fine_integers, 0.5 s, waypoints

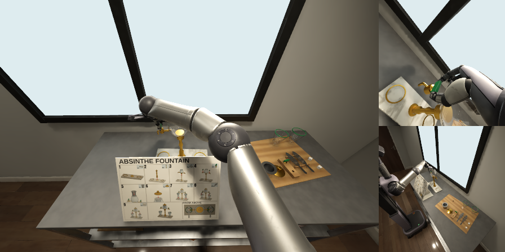R 610 138 277, 0 -5 -100, 100 -3 0, 15, tips 14 21 104, 15 59 105, 5 38 53, -8 36 47. Base. Head 0 41. Camera 136 -1 688, 76 0 -66, 0 -100 0
61022,13831,27658,22264,21704,-540,1518,1388,2056,10420,1508,5890,10547,532,3779,5302,-838,3592,4660,0,0,0,-38,7138

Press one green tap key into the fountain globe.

60981,13518,28482,22542,21977,22,2040,1375,1614,10465,1479,6286,10579,533,3781,5294,-836,3595,4653,-3,-5,-2,-37,7138
